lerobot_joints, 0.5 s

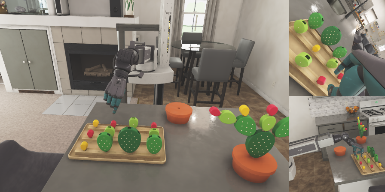R joints 16 100 115 -8 -61 -10, 718 -216 113, -3 -25 -97, 99 -16 1, 13, tips 15 24 121, 16 67 123, 6 36 86, -9 32 77, -18 32 70. Torso joints 625. Base. Camera 1416 -187 507, -89 12 -43, 13 99 2
{"j1.pos": 16.2, "j2.pos": 99.6, "j3.pos": 114.6, "j4.pos": -8.4, "j5.pos": -60.6, "j6.pos": -10.2, "grip.pos": 14, "thumb_x.pos": 15.5, "thumb_y.pos": 23.5, "thumb_z.pos": 121.2, "index_x.pos": 15.8, "index_y.pos": 67.3, "index_z.pos": 122.6, "middle_x.pos": 6.3, "middle_y.pos": 35.8, "middle_z.pos": 86.1, "ring_x.pos": -8.9, "ring_y.pos": 31.5, "ring_z.pos": 77.5, "little_x.pos": -18.3, "little_y.pos": 32.0, "little_z.pos": 69.9, "t1.pos": 624.9, "forward.pos": 0.0, "left.pos": 0.0, "turn_left.pos": 0.0}

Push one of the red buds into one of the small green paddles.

{"j1.pos": 15.5, "j2.pos": 98.3, "j3.pos": 115.2, "j4.pos": -10.2, "j5.pos": -59.9, "j6.pos": -8.2, "grip.pos": 17, "thumb_x.pos": 15.0, "thumb_y.pos": 23.2, "thumb_z.pos": 121.7, "index_x.pos": 15.4, "index_y.pos": 72.0, "index_z.pos": 123.1, "middle_x.pos": 6.2, "middle_y.pos": 35.5, "middle_z.pos": 86.9, "ring_x.pos": -9.0, "ring_y.pos": 31.6, "ring_z.pos": 77.5, "little_x.pos": -17.5, "little_y.pos": 32.2, "little_z.pos": 70.8, "t1.pos": 624.9, "forward.pos": 0.0, "left.pos": -0.1, "turn_left.pos": 0.0}
